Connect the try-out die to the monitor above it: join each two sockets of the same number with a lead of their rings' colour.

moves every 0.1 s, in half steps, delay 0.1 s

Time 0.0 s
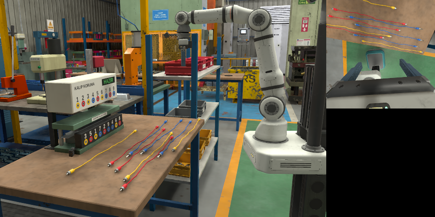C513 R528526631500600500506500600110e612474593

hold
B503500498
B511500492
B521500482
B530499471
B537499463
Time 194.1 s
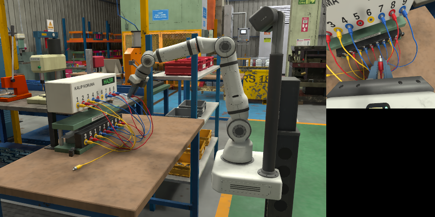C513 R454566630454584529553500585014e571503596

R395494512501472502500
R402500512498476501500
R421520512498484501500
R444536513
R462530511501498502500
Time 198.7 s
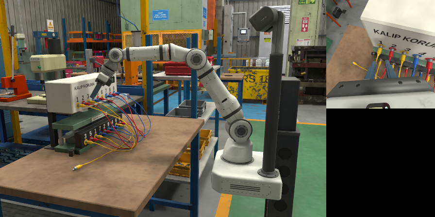C513 R414561592446584496492500600026e538517592

R479506389498468501500
R481520392498466501500
R481538397500464500500
R483560410500464500500
R488578424498462501500
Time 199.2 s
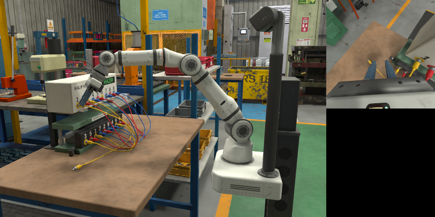C513 R409565562450584480462500592026e530523584

R494592444498464501500
R495600457500468500500
R495604465500468500500
R498604468500468500500
R498600472500472500500
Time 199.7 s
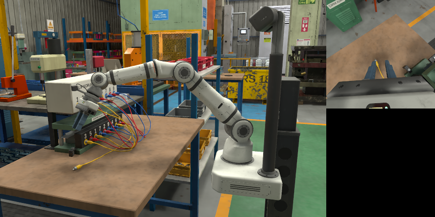C513 R406590547459584465434500575026e522531581

R499592474498474501500
R499572481498480501500
R499546488500486500500
R501522494
R501508497500498500500
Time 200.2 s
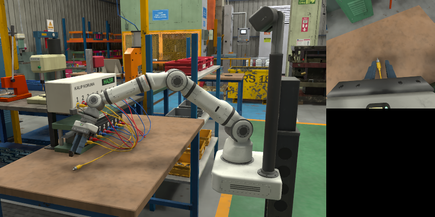C513 R406610541467584457421500561026e514540580

hold
hold
R503512498500496500500
R506526494500492500500
R506542491500490500500
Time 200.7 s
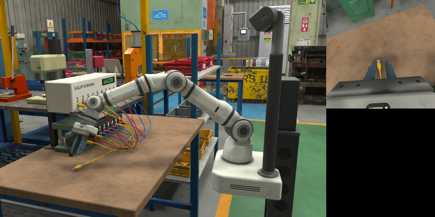C513 R406613540468584456419500558026e513541579

R508550490500490500500
R504544492
R502536496500496500500
R502528499
R501522502
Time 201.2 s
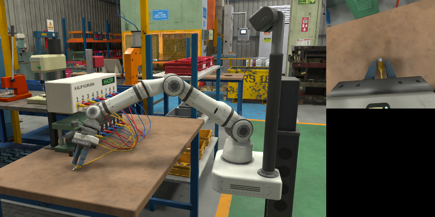C513 R407625538472584454415500552026e511545579

R501512502
hold
hold
R502502499500500500474
hold
hold
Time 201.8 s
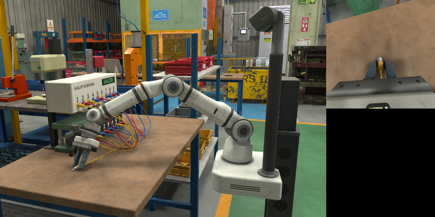C513 R407627538471584453415500552026e510546579

hold
hold
hold
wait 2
R499482503
R501460509
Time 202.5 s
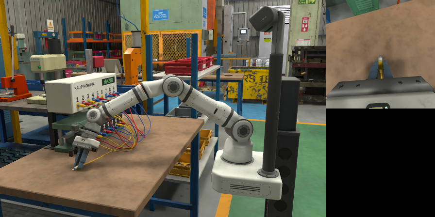C513 R407627538471584453415500552014e510546579

R514438517500504500500
R531430525500508500500
R555436535500514500500
R573448545500518500500
R586454549501520497500
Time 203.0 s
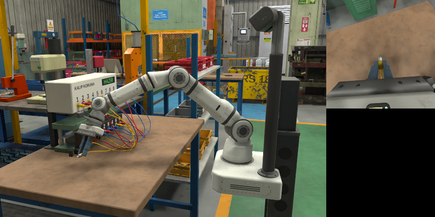C513 R412615543469584455417500556014e519534582

R588454549501522497500
R587456550502522499500
R586456549502522499500
R586456549502522499500
R586454549500522500500
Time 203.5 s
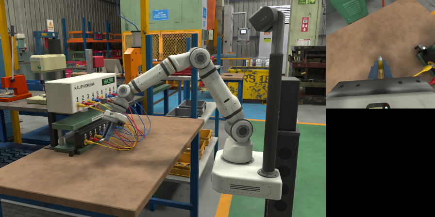C513 R437601557460584462431500572014e544514587

R587454550500520500500
R586456549501520497500
R586456549501522497500
R586454549502522499500
R587454550500522500500
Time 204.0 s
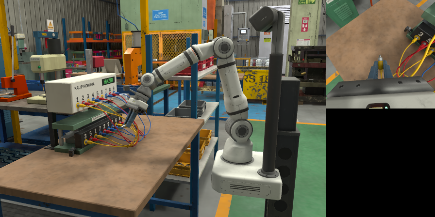C513 R460590570454584471447500585014e572503591

R585454551500522500500
R579454558501524497500
R568452565501526497500
R542452580502530499500
R514454592502534499500
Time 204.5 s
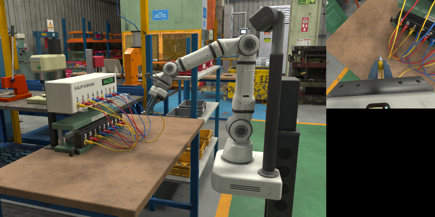C513 R480579583449584480464500593014e601501591

R474464594502534499500
R443472591502530499500
R423482583500528500500
R414488577500524500500
R411490572501522502500
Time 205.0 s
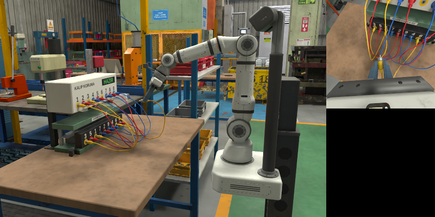C513 R477569606446584495492500600014e595501591

R411490572501522502500
R413488571501522502500
R414488570501522502500
R414490570500522500500
R414492570500522500500
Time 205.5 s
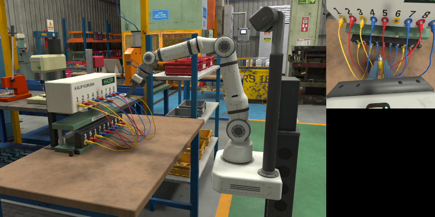C513 R452566627446584508515500599014e571503598

R416496568501522502500
R420504561501518502500
R437520542501512502500
R453534527
R466528513
